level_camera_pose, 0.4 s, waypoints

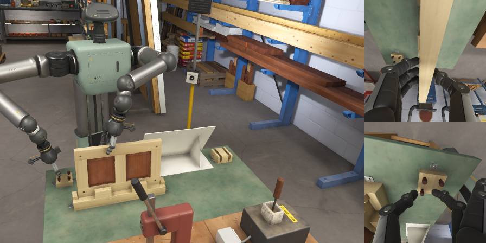R -567 944 1250, 22 96 15, -57 0 82, 28, tips 0 -24 145, 23 101 131, 0 21 146, -23 102 129. L -286 735 1168, -29 95 -11, 36 0 -93, 23, tips 0 22 145, 23 -19 147, 0 -19 147, -23 -19 147. Base. Camera 1033, 3 44 90, 100 -7 0
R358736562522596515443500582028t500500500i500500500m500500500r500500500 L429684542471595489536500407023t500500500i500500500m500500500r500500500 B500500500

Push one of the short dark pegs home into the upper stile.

Ri500502498m500501500r500500501 L429684542471595489536500407003t500474489i500516495m500516495r500516495
